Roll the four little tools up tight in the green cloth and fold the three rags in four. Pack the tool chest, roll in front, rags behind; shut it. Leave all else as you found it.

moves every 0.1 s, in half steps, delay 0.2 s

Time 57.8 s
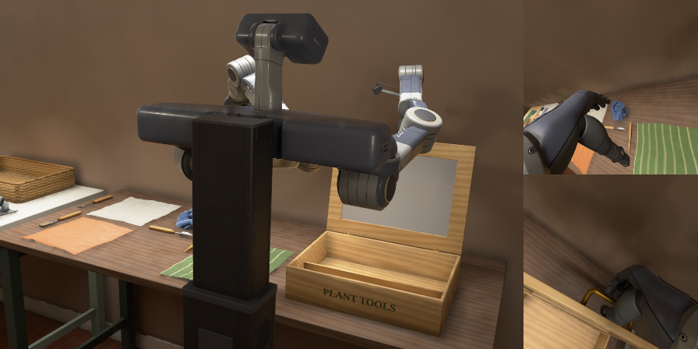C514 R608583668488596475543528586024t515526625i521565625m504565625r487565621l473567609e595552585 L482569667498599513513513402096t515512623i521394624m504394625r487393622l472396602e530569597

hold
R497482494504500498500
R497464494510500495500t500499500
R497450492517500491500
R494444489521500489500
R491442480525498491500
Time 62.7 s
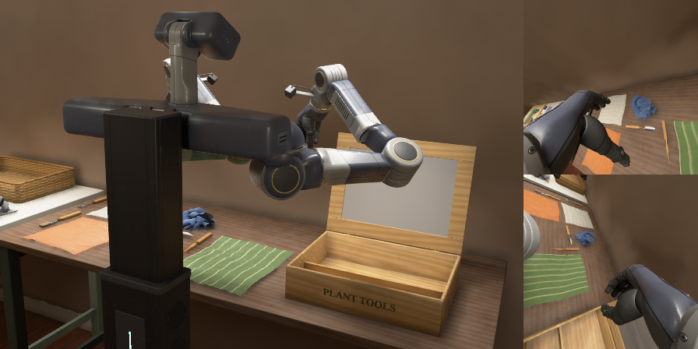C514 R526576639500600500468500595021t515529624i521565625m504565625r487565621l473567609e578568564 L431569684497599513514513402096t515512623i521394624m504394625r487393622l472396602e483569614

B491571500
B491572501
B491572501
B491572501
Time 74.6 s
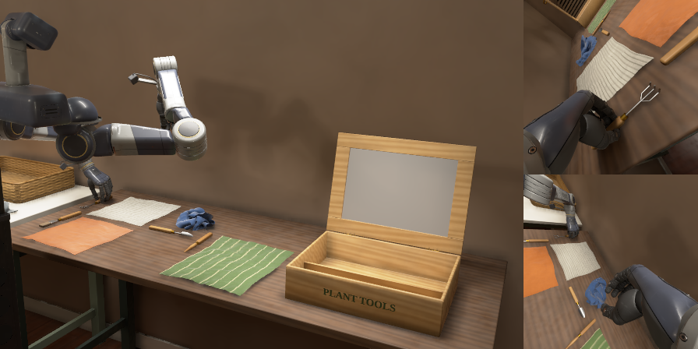C514 R416576702500600500489500599021t515529624i521565625m504565625r487565621l473567609e448568620 L326672805507599512412500548015t515470625i521440627m504440625r488445622l472443609e316591748

Lt501481494
Lt501482494i499510497
Lr501504498
hold
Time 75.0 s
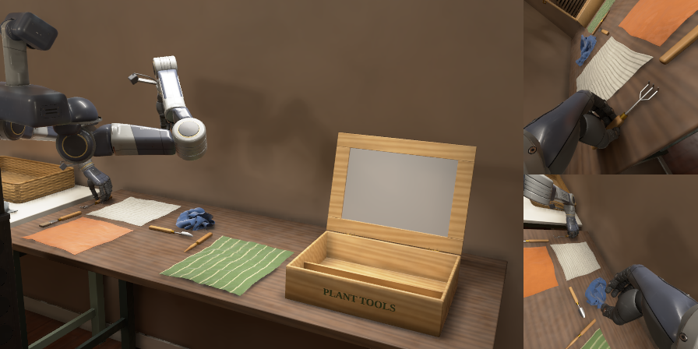C514 R415576703500600500489500599021t515529624i521565625m504565625r487565621l473567609e448568620 L326672805507599512412500548012t515467624i521440625m504441625r487444622l472444609e316591748

hold
R483506506500496500500t500491500i500509500m500509500r500509500l500508500 L497486497
R465516514500492500500t500490500i500511500m500510500r500511500l500510500 L496468496m501505498r500502499
R447524522500486500500t500491500 L496446493
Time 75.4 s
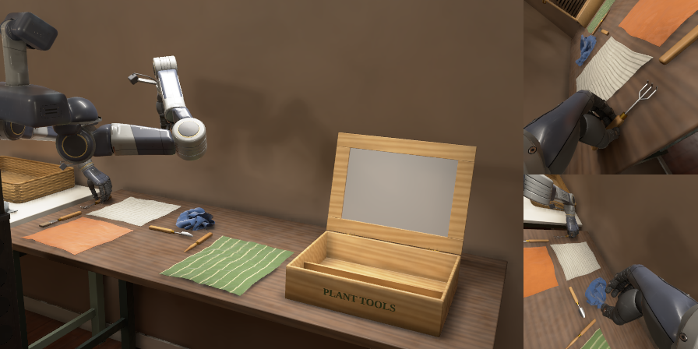C514 R415576703500600500489500599021t515529624i521565625m504565625r487565621l473567609e448568620 L326672805507599512412500548012t516467624i521439626m504441625r488445622l472444609e316591748

R434528526500482500500 L491434492500498500500
R425532531501480499500e492510550 L484432491500492500500
R420536532501480499500e489506553 L474438490497484500500r500499500
R418538532501478501500e485512557 L464444488497476500500e514460500
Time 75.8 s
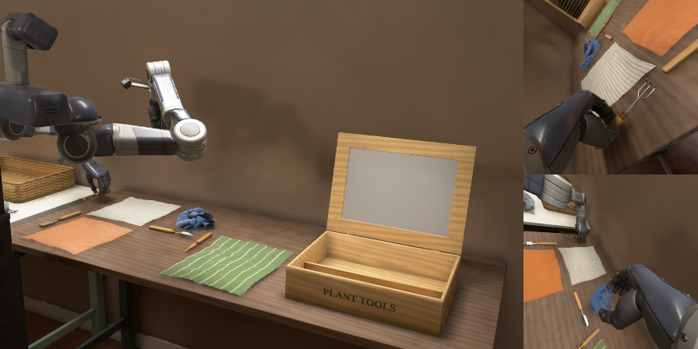C514 R405581708500600499479501598041t515519624i521575626m504575626r487576621l473577609e447570627 L324663804506599512412500547012t516467624i521439626m504441625r488447621l472444609e322585747

R416538534501478501500e479516560 L456452489497472500500e510460498
R419540534501480501500e476516560 L454454487497472500500
R420544529500480500500 L454454487497470500500
R422548528501480499500 L454454487497470500500
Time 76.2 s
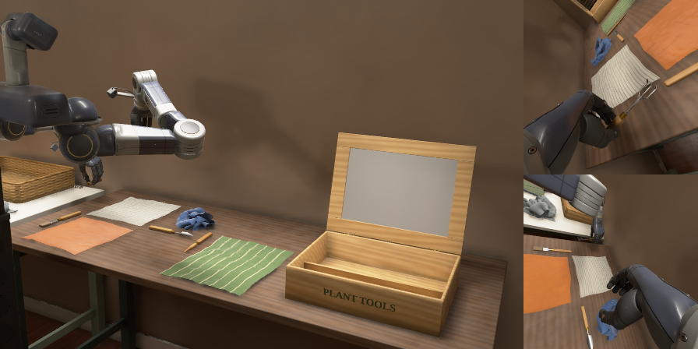C514 R390588715500600500466500594042t515519624i521575626m504575626r487576621l473577609e444572639 L318652803505599512406500534012t516467624i521439626m504441625r488446621l472444609e326576747

R424550528503480500500 L454454487497470500500
R424550528501482501500e466524551 L451454487496470502500
R423550527501482501500e466516548 L454454487496470502500
R423550527501480501500e459522549 L454458485497470500500
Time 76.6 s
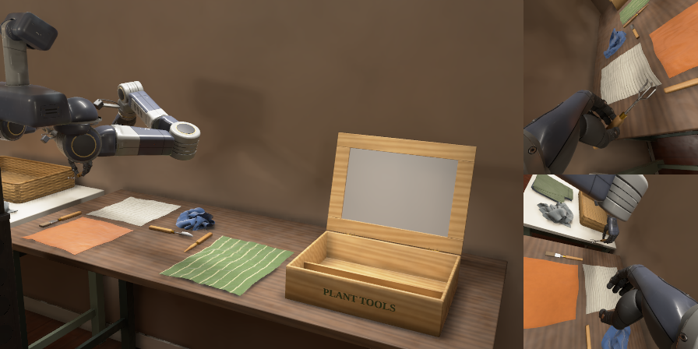C514 R373598722501600500452501588042t515519624i521575626m504575626r487576621l473577609e438577652 L308642801502599511401501513012t515467624i521439626m504441625r488446621l472444609e327570747

R424550525500480500500e458524548 L455462480497470500500t500483494m500507497r500499501
R424548525500482500500 L457468476497472500500
R424548525501482501500 L458476472497472500500
R426550526501480501500 L458478469496470499500e494480500
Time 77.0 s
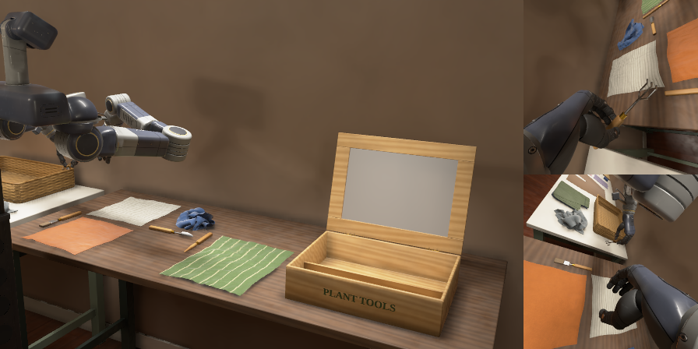C514 R354611730500600499438501578042t515519624i521575626m504575626r487576621l473577609e429581663 L297632798500600509401501487012t515467624i521439626m504441625r488446621l472444609e326564747

R426550526503480500500 L459482465496470499500e494480500
R426552526503482500500 L458484463496470499500e494484500
R429554526501482501500 L459484465496470499500
R434560526500484500500 L459484465497470497500
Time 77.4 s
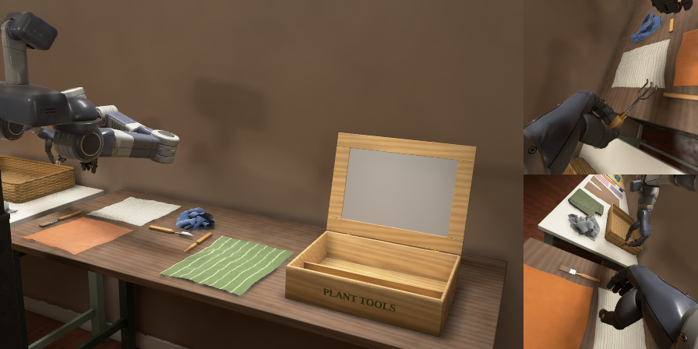C514 R337622737500600500427501569042t515519624i521575626m504575626r487576621l473577609e417586673 L287627792499600506406501465012t515467624i521439626m504441625r488446621l472444609e325560747

R437564526500486500500 L461484463499472499500
R441568527501486501500e437524520 L459484465496472499500
R446568526501486501500e435524516 L461482466496472499500
R450562524501488501500e437522512 L464484469497474500500
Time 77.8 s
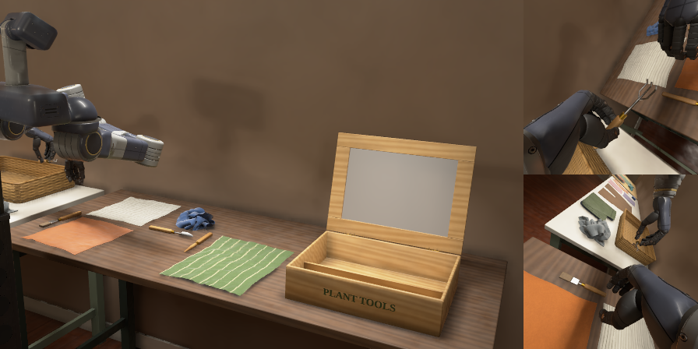C514 R323635743501600499419501559042t515519624i521575626m504575626r487576621l473577609e403591680 L278624784499600503417501445012t515467624i521439626m504441625r488446621l472444609e323558747

R457554520501490501500 L469486471497476500500
R469540515503492500500 L475490477499482499500
R479526508 L484492482499488499500e490492502
R489512503501498501500 L493496490
